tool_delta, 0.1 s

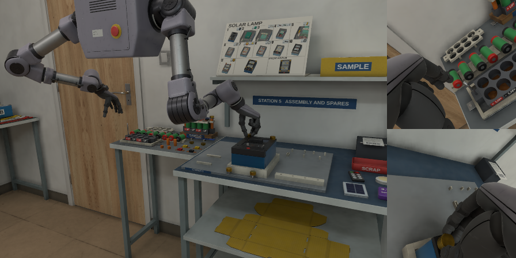R 232 323 1236, 0 100 0, 96 0 27, 12, tips 12 33 124, 22 61 125, 5 59 126, -12 43 56, -28 40 50. L -447 273 1557, 0 100 0, -48 0 -88, 96, tips 15 12 123, 26 -105 124, 5 -106 125, -16 -106 122, -40 -102 103. Base. Camera 451, -1 23 97, 100 3 0

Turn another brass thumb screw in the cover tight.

R501500500501500501488t514531486i498484494m500484492r500500500l500500500 L500500500t500500500 B500500500
